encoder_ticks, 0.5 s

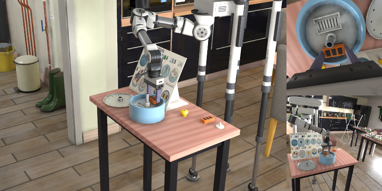R joints 29 102 -105 116 -85 71 75, 635 194 894, 0 1 -100, 16 -99 -1, 64. Torso joints 682. Base. Camera 1495 1881 1763, -39 -82 -41, -91 42 1
2384,3210,855,3368,1079,2858,2900,64,682,0,0,2048

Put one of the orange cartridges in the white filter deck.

2379,3200,840,3364,1064,2848,2902,58,682,0,0,2048
